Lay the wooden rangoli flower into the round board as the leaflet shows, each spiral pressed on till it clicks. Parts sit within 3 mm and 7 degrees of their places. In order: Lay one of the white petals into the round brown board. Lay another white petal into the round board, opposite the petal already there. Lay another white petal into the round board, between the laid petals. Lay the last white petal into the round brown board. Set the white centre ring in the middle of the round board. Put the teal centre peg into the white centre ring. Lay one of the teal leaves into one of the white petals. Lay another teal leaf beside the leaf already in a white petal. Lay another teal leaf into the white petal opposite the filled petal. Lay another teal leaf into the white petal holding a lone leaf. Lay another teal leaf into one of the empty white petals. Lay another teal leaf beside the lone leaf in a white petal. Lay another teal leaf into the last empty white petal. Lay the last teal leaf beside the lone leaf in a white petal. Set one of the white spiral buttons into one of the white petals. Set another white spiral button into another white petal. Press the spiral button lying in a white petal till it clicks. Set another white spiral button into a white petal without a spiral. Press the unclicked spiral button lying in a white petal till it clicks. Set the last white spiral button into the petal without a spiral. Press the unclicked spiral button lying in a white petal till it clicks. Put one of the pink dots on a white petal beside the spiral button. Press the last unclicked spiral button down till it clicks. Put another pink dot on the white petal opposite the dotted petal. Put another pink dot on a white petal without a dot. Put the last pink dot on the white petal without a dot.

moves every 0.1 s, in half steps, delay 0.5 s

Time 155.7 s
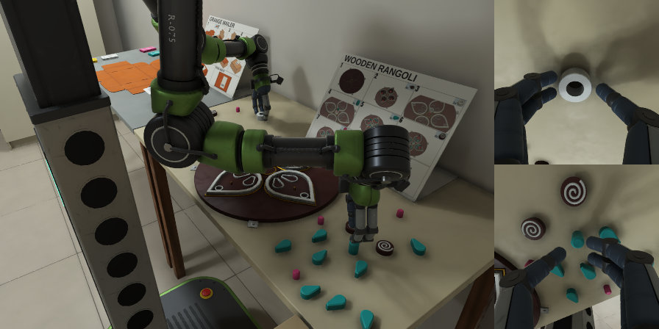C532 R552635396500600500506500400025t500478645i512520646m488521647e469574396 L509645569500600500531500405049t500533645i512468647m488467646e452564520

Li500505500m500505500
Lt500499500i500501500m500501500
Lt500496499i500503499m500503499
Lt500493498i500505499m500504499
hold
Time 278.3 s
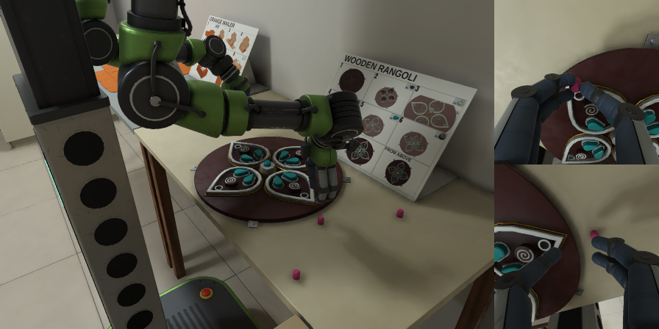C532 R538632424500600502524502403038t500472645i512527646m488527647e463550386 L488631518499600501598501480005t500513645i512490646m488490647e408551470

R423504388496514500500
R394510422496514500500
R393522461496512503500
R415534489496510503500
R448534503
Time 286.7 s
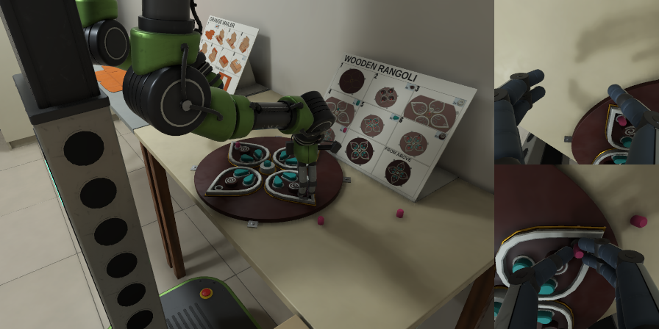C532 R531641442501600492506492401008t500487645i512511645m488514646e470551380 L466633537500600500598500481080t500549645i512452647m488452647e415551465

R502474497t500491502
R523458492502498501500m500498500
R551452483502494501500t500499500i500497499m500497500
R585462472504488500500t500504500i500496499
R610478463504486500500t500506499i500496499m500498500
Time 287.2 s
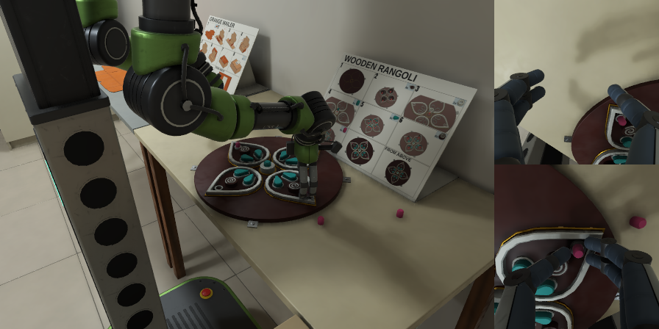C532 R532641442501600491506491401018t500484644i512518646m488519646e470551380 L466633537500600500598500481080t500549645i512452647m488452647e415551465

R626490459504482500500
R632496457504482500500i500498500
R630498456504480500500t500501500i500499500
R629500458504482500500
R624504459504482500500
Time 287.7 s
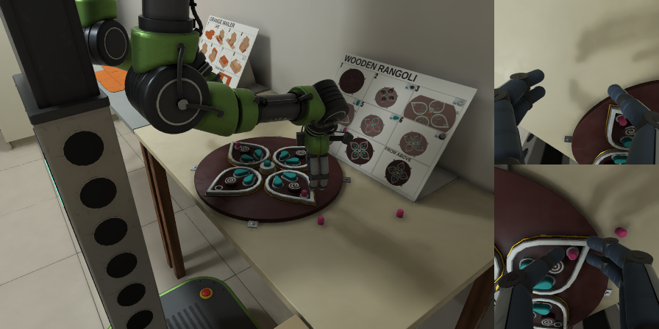C532 R539634439501600493509493401025t500477646i512520647m488519647e470551383 L466633537500600500598500481080t500549645i512452647m488452647e415551465

R616512462504484500500
R586524470503488502500
R555532480502492501500
R526526490
hold
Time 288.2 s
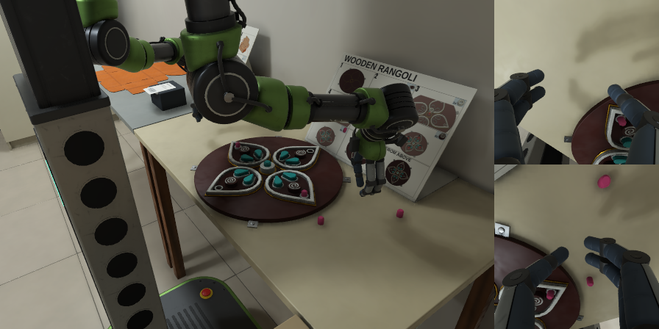C532 R565633431501600497522497402019t500481645i512518647m488518647e491553394 L466633537500600500598500481080t500549645i512452647m488452647e415551465

hold
hold
hold
R497508501
R497516501
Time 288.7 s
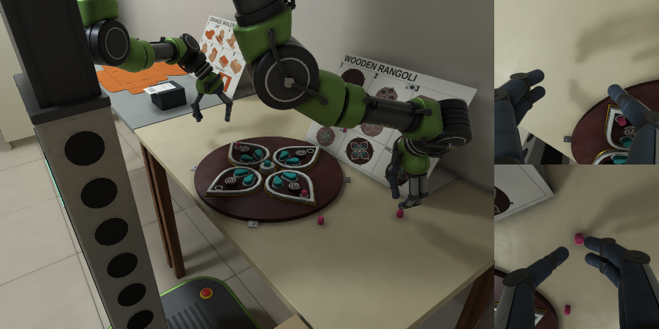C532 R586638424500600501531501405019t500481645i512518647m488518647e513549396 L466633537500600500598500481080t500549645i512452647m488452647e415551465

R500522500
R498524499
R498524499
R498520499
R498514499
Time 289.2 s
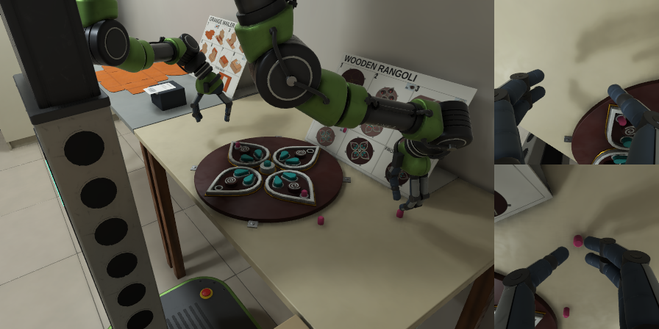C532 R586639424500600500532500405019t500481645i512518647m488518647e514549396 L466633537500600500598500481080t500549645i512452647m488452647e415551465

R498508499
hold
hold
hold
Rt500505500i500495500m500495500
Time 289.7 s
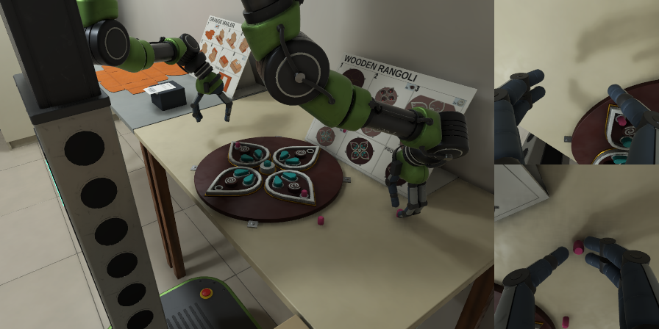C532 R586644424500600500532500405019t500481645i512518647m488518647e517548397 L466633537500600500598500481080t500549645i512452647m488452647e415551465

hold
Rt500505500i500495500m500495500
Rt500505500i500494500m500495500
Rt500505500i500495500m500495500
Rt500503500i500494500m500495500
Rt500502499i500498499m500498499
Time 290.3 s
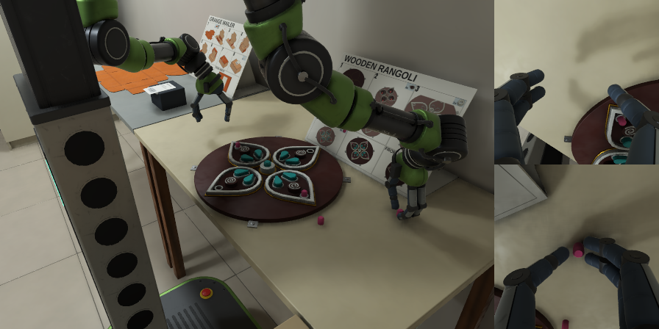C532 R586646424500600500531500405015t500483645i512516647m488516647e518547397 L466633537500600500598500481080t500549645i512452647m488452647e415551465

Rt500505498i500497498m500497498
R497490501
R497470501t500506498i500496499m500495499
R491446511i500496499m500495499
R481426530
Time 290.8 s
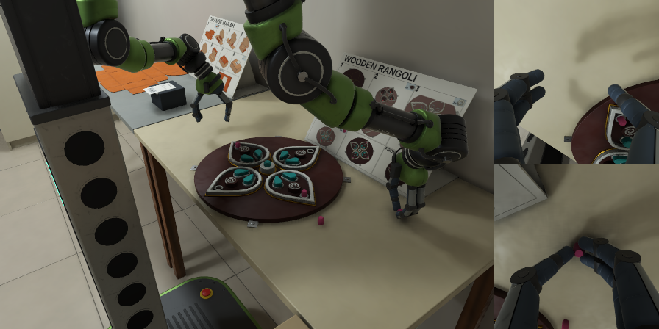C532 R586646424500600500531500405006t500488646i512510648m488511647e518547397 L466633537500600500598500481080t500549645i512452647m488452647e415551465

R462426559
R445446591
R431470610
R426488619
R425494621
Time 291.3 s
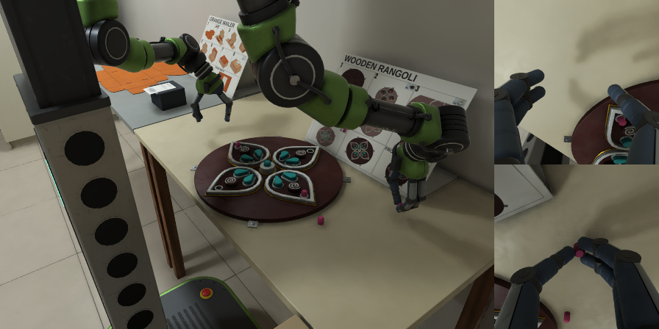C532 R586641425500600500532500405005t500489645i512510647m488511647e514548396 L466633537500600500598500481080t500549645i512452647m488452647e415551465

R425498621
R425498621
R424500623
R424500623
R424500623
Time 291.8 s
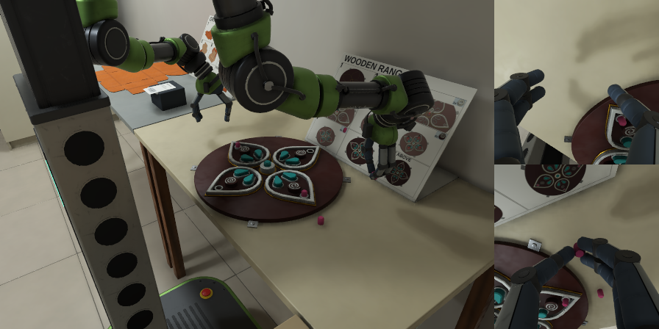C532 R575631444500600500532500405004t500489645i512510647m488511647e502551399 L466633537500600500598500481080t500549645i512452647m488452647e415551465

R426502619
R428508616
R440518599
R455530571
R473530540
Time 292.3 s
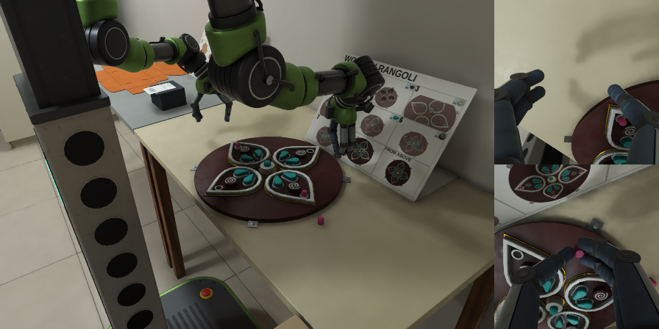C532 R557631474500600499532499405004t500489645i512510647m488511647e499551403 L466633537500600500598500481080t500549645i512452647m488452647e415551465

R488518518
R495506504
hold
hold
Rm500497499
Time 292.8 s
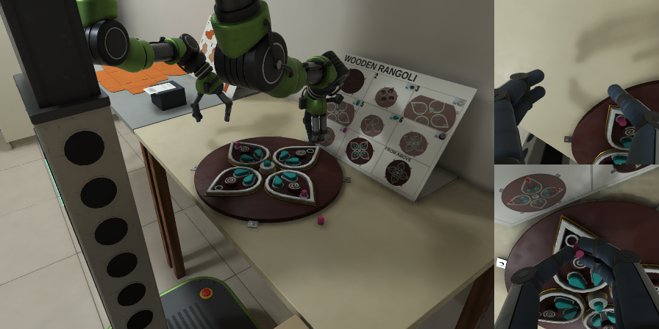C532 R543635496500600499531499405003t500489645i512510647m488510647e501549413 L466633537500600500598500481080t500549645i512452647m488452647e415551465

R500500500t500503499m500498499
R500506500497500498500
R500512500492500498500
R499516502490500497500
R497518501
R498516499497500498500
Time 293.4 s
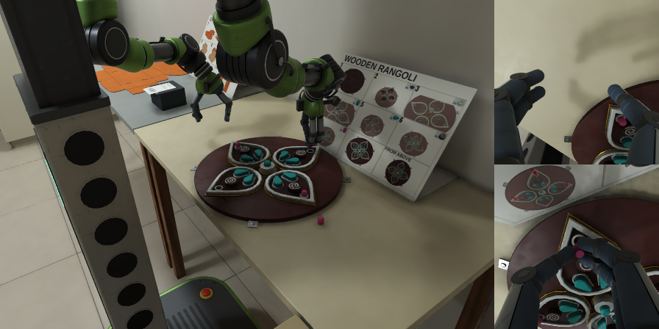C532 R543636497500600500532500405003t500489645i512510647m488509647e502549415 L466633537500600500598500481080t500549645i512452647m488452647e415551465

R499512497
R499508497
R499506497
Rt500504499
R499504497t500504498m500496498
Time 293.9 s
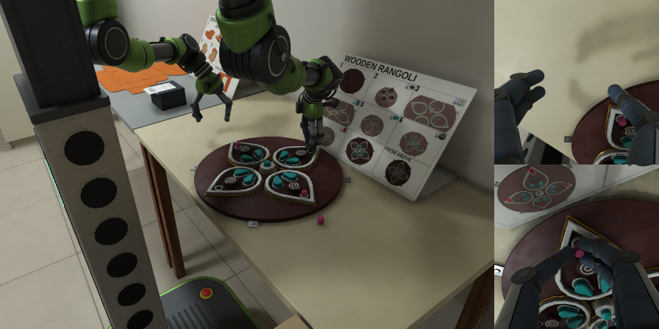C532 R543639498501600496531496405004t500489646i512510647m488510647e503548418 L466633537500600500598500481080t500549645i512452647m488452647e415551465

Ri500496498
hold
hold
Rm500496499
Rt500501499i500499499m500499499
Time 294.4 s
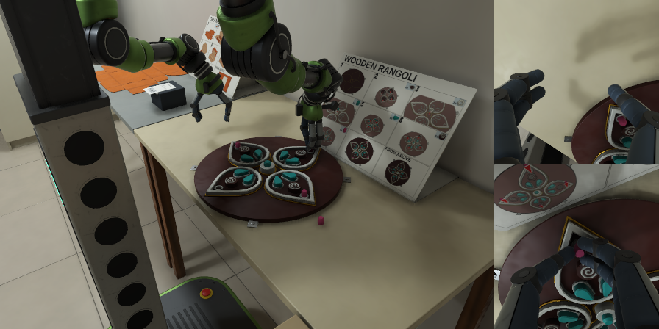C532 R543641498502600495531495405004t500489645i512510647m488511647e504547419 L466633537500600500598500481080t500549645i512452647m488452647e415551465

Rt500496501i500504500m500503500
Rt500492501i500507500m500506500
Rt500491501i500508500m500506500
Rt500490501i500508501m500505500
Rt500490502i500506501m500503500
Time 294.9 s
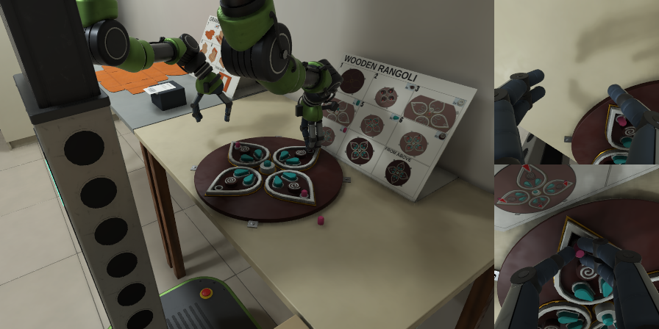C532 R543641498502600495531495405003t500490645i512510647m488511647e504547419 L466633537500600500598500481080t500549645i512452647m488452647e415551465

Rt500489502i500505501m500501500
R499498502t500489503
R500486500t500488503m500499500
R500472496500498500500t500488504i500501501
R496460466500492500500t500497501i500498500
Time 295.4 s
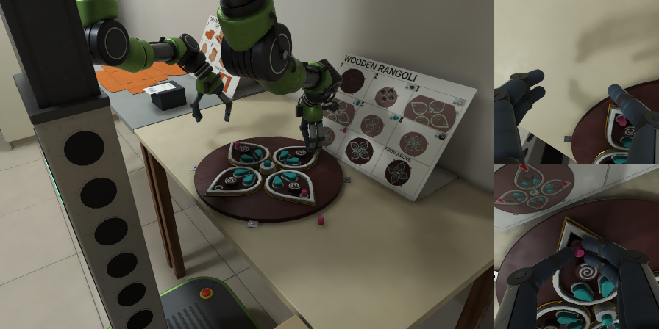C532 R543641497502600495531494405012t500487644i512516646m488517647e504547419 L466633537500600500598500481080t500549645i512452647m488452647e415551465

R494452433502484501500t500504500i500497500
R492464392502474501500t500506499
R490478366502466501500t500505499
R489492352502460501500t500503499
R490498350502456501500
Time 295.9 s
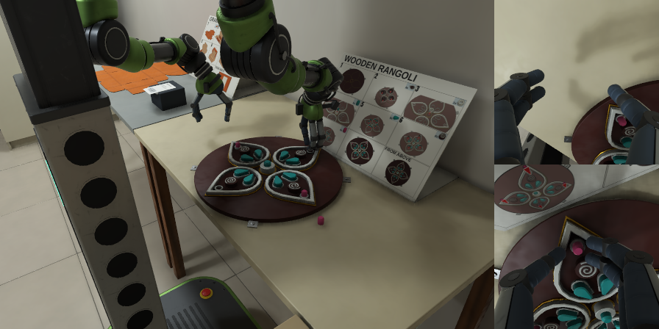C532 R543639497502600495532494405026t500476646i512520647m488518647e503548418 L466633537500600500598500481080t500549645i512452647m488452647e415551465

R490500350501452503500
R490500350501450503500
R488500349501452503500
R487500351501454503500
R488506353501456503500
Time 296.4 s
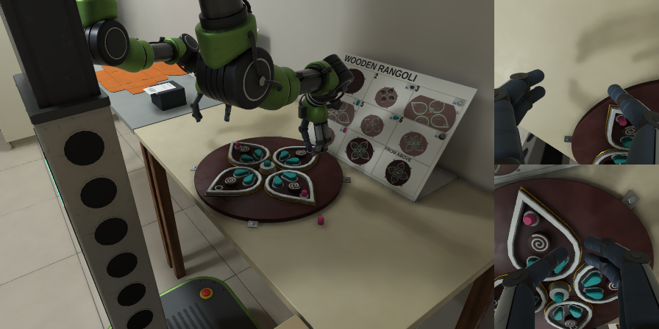C532 R542633475503600497550496413020t500481646i512518647m488517647e493552400 L466633537500600500598500481080t500549645i512452647m488452647e415551465

R489514361498460503500
R490526391498470503500
R493536427499480502500
R495530463
R497516485497494501500
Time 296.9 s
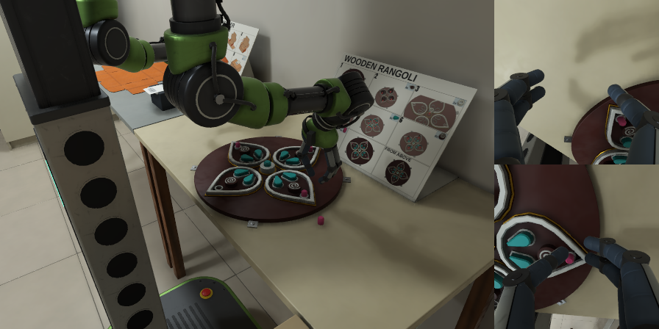C532 R540633442502600500577499437019t500481645i512518647m488517647e480553389 L466633537500600500598500481080t500549645i512452647m488452647e415551465

hold
hold
hold
R498508499
R500516500
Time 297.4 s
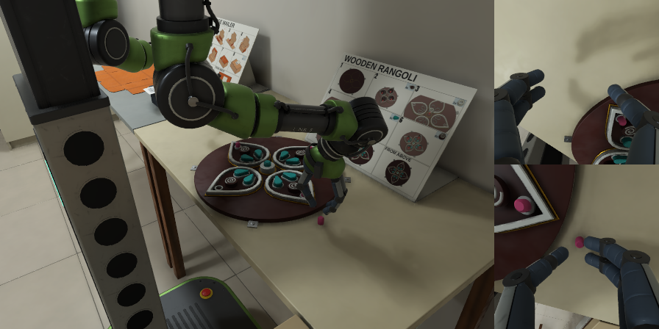C532 R538638421500600501589501454019t500481645i512518647m488517647e476552389 L466633537500600500598500481080t500549645i512452647m488452647e415551465

R500524500
R500524500
R498524499
R498522499
R499516497
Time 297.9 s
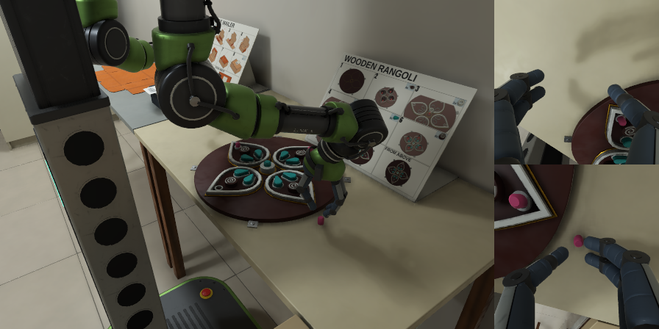C532 R538639420500600500590500456019t500481645i512518647m488517647e477553390 L466633537500600500598500481080t500549645i512452647m488452647e415551465

hold
hold
R500500500
hold
hold
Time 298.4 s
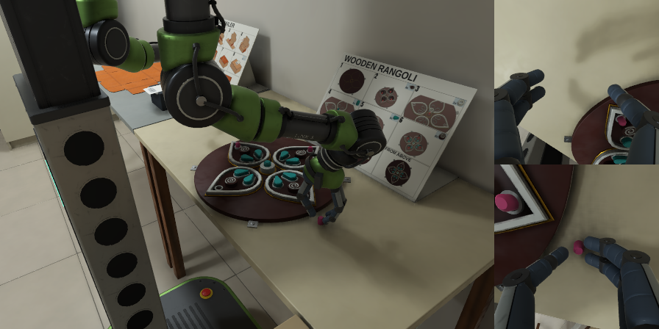C532 R538644420500600500590500456019t500481645i512518647m488517647e479553390 L466633537500600500598500481080t500549645i512452647m488452647e415551465

R498500499
hold
hold
hold
R497500498
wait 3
Rt500504500i500495500m500496500
Rt500505500m500495500
